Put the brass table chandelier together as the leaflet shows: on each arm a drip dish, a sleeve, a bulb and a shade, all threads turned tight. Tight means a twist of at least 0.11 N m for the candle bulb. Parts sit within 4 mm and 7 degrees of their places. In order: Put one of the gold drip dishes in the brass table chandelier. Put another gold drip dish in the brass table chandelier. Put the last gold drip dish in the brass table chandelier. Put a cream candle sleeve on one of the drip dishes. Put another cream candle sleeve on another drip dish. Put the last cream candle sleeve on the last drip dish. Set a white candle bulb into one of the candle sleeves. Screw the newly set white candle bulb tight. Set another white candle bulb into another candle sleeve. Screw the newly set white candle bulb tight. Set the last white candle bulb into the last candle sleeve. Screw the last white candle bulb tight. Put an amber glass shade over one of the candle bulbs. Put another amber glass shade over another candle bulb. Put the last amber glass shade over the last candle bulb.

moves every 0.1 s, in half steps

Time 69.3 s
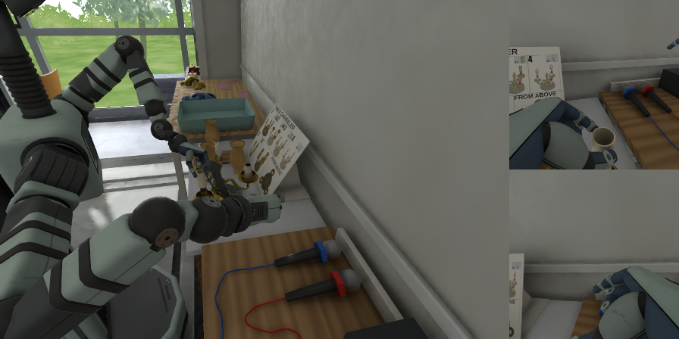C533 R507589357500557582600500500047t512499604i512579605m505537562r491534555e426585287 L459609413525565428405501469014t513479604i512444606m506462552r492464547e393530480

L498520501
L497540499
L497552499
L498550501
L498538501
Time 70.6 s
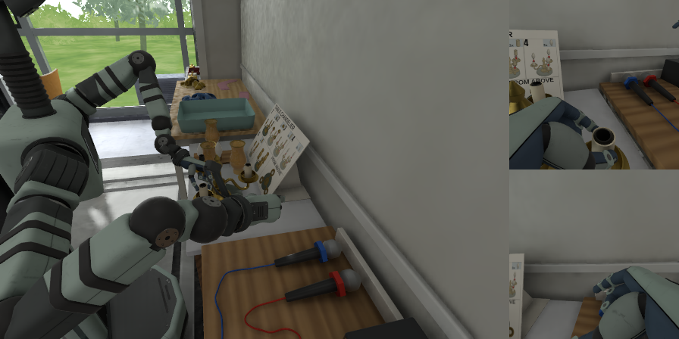C533 R507589358500557582600500500047t512499604i512579605m505537562r491534555e426585287 L459623413525565428405501469015t513480604i512444606m506462552r492464547e401541481

L495494504
L492478517t500501500i500499500
L487460534t500499500i500501500
L481442559t500503500i500497500
L476430582t500506500i500493500m500501504r500501503
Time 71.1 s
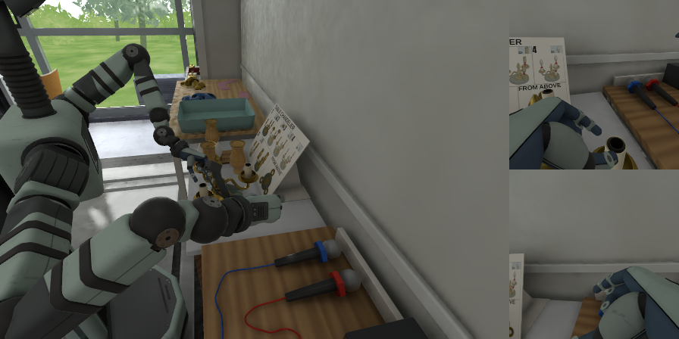C533 R507589357500557582600500500047t512499604i512579605m505537562r491534555e426585287 L458617418525565428405501469016t513481605i512443606m506462552r492464547e393535486

L475430599t500509500i500490500m500501505r500501504
L473438609t500506500r500501504
L473452618t500503500m499500505r500501505
L472464621m499500505r500501504
L472476625
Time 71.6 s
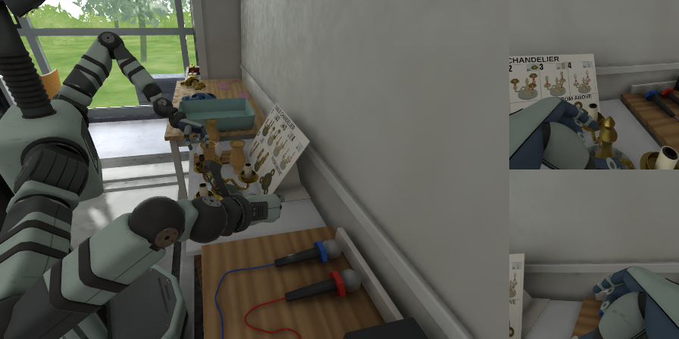C533 R507589358500557582600500500047t512499604i512579605m505537562r491534555e426585287 L451601448525564428405501469028t512489605i512433606m505463559r492466554e365529502

L473484627500496500500m500500503r500500502
L471492628500490500500
L470498626500484500500
L469506624500480500500
L470516622500478500500
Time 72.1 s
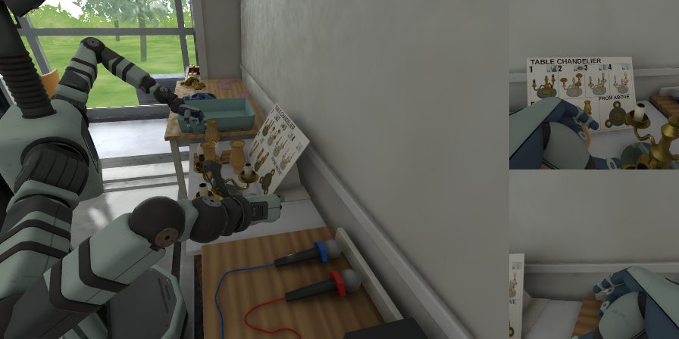C533 R507589358500557582600500500047t512499604i512579605m505537562r491534555e426585287 L444599481532564430409502459028t512489605i512433606m505463562r492466555e344535510

L471528619501476502500
L473542614501474502500
L475554608500474500500
L475568604500474500500
L475578599500474500500
